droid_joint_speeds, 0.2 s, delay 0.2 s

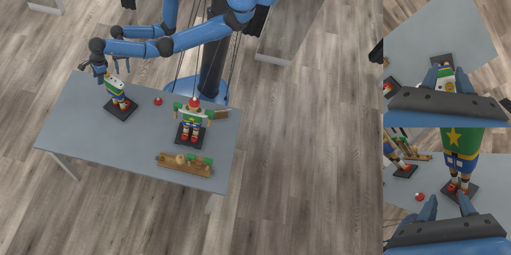R joints 25 -3 113 55 -92 113, 491 -204 183, 49 67 -56, 81 -59 0, 50. L joints -33 65 46 -3 -100 -163, 671 -156 339, 20 -6 -98, -26 -96 0, 42. Torso joints 652. Base. Camera 1070 760 1637, -36 -27 -89, -68 74 5

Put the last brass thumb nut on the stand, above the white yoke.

[0.00, 0.00, 0.00, 0.00, 0.00, 0.00, 0.47, 0.20, -0.67, 1.10, -0.12, -0.03, -0.07, 0.55, 0.000, 0.000, 0.000, 0.00]
